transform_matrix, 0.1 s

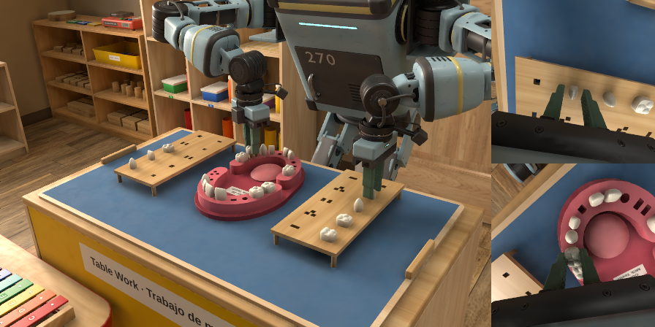R 429 -64 75, -2 0 -100, 38 92 -1, 22. L 455 278 68, 0 0 -100, 100 -1 0, 29. Base. Camera 1343 658 586, -70 -57 -43, -62 79 -5
right matrix: -0.923 0.384 -0.016 0.429 0.384 0.923 -0.002 -0.064 0.014 -0.008 -1.000 0.075; gripper: 0.022
left matrix: 0.008 1.000 0.000 0.455 1.000 -0.008 -0.001 0.278 -0.001 0.000 -1.000 0.068; gripper: 0.029
base: 0.000 0.000 0.000

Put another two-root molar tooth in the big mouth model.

right matrix: -0.923 0.384 -0.014 0.429 0.384 0.923 -0.001 -0.064 0.013 -0.006 -1.000 0.064; gripper: 0.014
left matrix: 0.008 1.000 0.001 0.455 1.000 -0.008 -0.002 0.278 -0.002 0.001 -1.000 0.061
